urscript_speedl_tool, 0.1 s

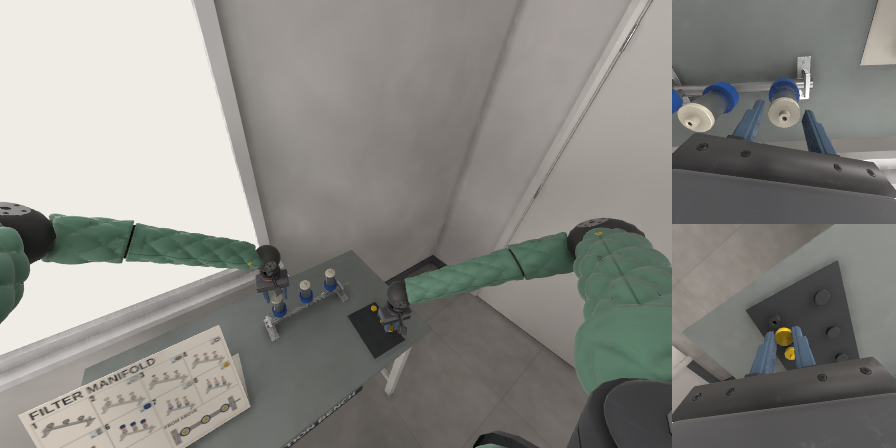R 214 848 475, -1 100 0, -97 -1 -26, 23. L -227 730 529, 0 100 0, -96 0 -27, 54. Base. Camera 1710, 0 59 81, 100 0 0

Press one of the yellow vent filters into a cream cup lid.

speedl(in_tool([-0.115, 0.171, -0.115, 0.00, 0.00, 0.00]), a=5) # right
rq_move(255) # right
speedl(in_tool([-0.004, 0.005, -0.060, 0.00, 0.00, 0.00]), a=5) # left
rq_move(130) # left
set_base([0.000, 0.000, 0.00])
